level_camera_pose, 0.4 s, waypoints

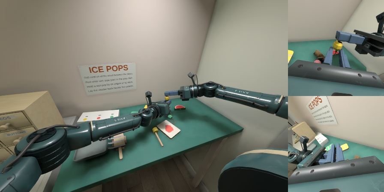R 132 252 492, -90 28 34, 39 19 90, 4. L 136 298 476, 64 11 76, 74 -33 -58, 20. Base. Camera 399, 0 48 88, 100 0 0
R533563373410528534539519590004 L534575369564511576574467442020 B500500500

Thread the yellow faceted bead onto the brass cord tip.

R533563373410528534539519590000 L534575369564511576574467442037
